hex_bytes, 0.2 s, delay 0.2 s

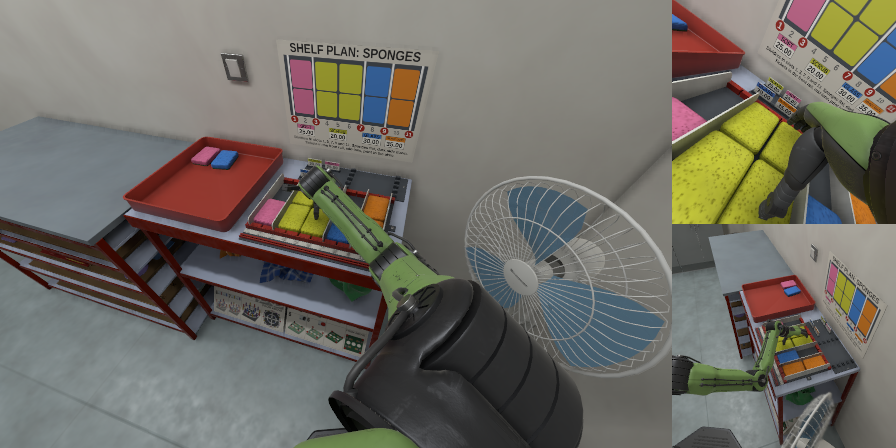R -50 570 663, -2 99 17, 17 -16 97, 96, tips 15 -21 118, 21 115 119, 4 116 120, -13 116 116. Base. Head -49 46. Camera 617, 0 72 70, 100 0 0

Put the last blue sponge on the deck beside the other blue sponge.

8028147837FB7E9809000800800800800800800800800800800800800800800800800800
